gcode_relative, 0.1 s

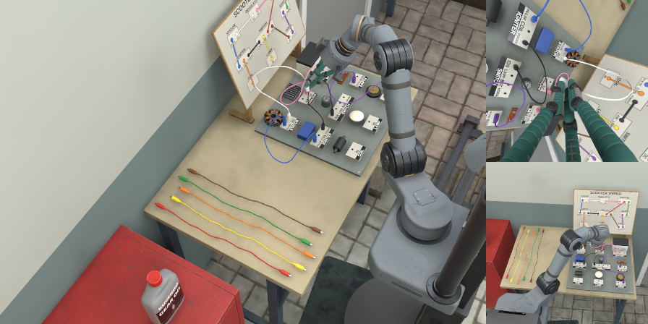R 591 -321 179, 47 19 -86, 21 92 32, 9. Base. Camera 2 911 1653, 34 -46 -82, -85 -52 -6

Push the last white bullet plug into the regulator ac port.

G91 G1 X9.1 Y-12.5 Z-20.4 A-0.7 B-2.7 C0.6 S8.4
